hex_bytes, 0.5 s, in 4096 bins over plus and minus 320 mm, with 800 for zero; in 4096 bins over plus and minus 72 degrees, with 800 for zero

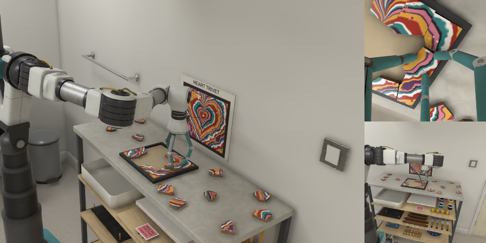R 14 755 1369, -1 100 0, 58 1 -82, 37, tips 0 -23 199, 22 10 200, -23 14 200. Base. Camera 792, 2 38 92, 100 -6 0

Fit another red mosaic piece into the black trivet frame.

80681380E800800800DFE800800800800800800800800800800800800
